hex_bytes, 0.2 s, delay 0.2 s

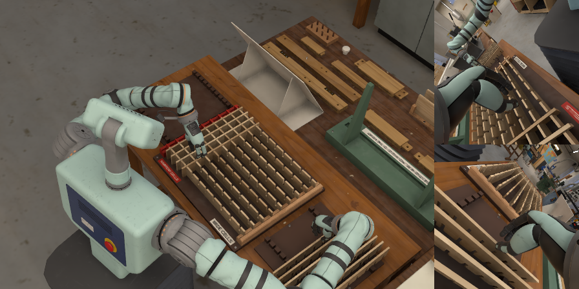R 311 1518 845, 0 100 0, -60 0 80, 12, tips 13 27 105, 18 51 106, 3 52 106. L -74 1433 1103, 0 100 0, -60 0 80, 20, tips 12 -23 105, 18 -56 105, 4 -55 106. Base. Camera 1585, 0 78 62, 100 0 0

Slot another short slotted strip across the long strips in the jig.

80E801884800800800DA6800800800800800800800800800800800800800800800BFC800800800800800800800800800800800800
